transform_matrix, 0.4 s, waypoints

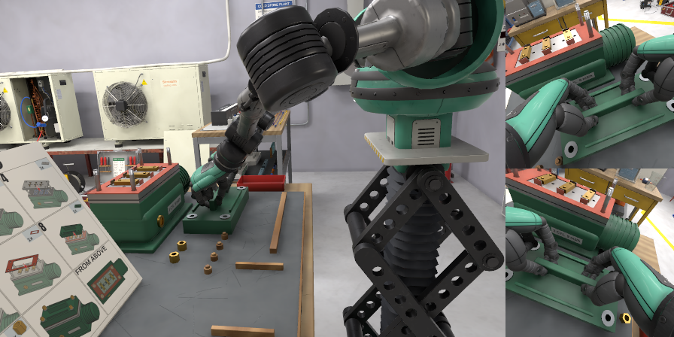R 449 -44 67, 0 36 -93, 100 -1 -1, 7, tips 16 35 123, 26 57 125, 7 58 124, -10 40 62, -21 39 56. L 450 46 65, -1 -36 -93, -100 1 0, 7, tips 15 -35 124, 25 -58 126, 6 -58 125, -10 -40 61, -21 -40 55. Base. Camera 213 852 374, 16 -95 -27, -99 -15 -6
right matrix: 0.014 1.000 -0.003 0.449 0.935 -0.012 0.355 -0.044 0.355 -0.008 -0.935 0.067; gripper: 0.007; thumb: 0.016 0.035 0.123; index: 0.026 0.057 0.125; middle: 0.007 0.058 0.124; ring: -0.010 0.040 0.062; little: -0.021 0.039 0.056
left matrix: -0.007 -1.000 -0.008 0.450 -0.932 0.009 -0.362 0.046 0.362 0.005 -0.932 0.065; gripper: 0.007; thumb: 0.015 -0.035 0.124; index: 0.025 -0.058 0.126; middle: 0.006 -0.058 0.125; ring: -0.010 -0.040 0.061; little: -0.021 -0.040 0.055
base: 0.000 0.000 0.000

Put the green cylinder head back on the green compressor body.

right matrix: 0.005 1.000 0.014 0.448 0.937 -0.010 0.348 -0.044 0.348 0.011 -0.937 0.072; gripper: 0.000; thumb: 0.021 0.077 0.097; index: 0.018 0.034 0.113; middle: 0.004 0.038 0.112; ring: -0.010 0.041 0.058; little: -0.021 0.039 0.053
left matrix: -0.013 -1.000 0.008 0.448 -0.932 0.010 -0.363 0.046 0.363 -0.013 -0.932 0.070; gripper: 0.000; thumb: 0.021 -0.079 0.097; index: 0.018 -0.031 0.113; middle: 0.005 -0.035 0.111; ring: -0.010 -0.041 0.057; little: -0.021 -0.041 0.053
